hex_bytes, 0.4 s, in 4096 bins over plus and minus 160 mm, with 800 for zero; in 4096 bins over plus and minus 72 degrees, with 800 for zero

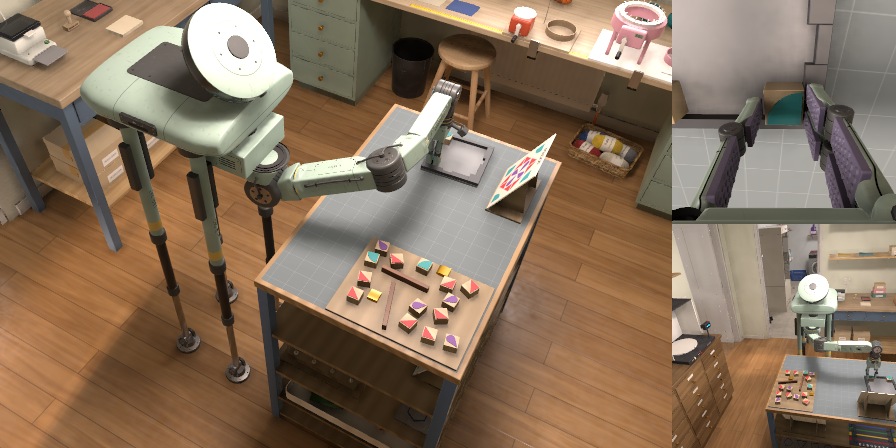R 354 1407 1542, 0 100 0, -42 0 -91, 40. Base. Camera 1455, 2 75 66, 100 -2 0

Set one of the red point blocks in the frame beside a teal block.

8418BF6A78027FF7F1A2F800800800
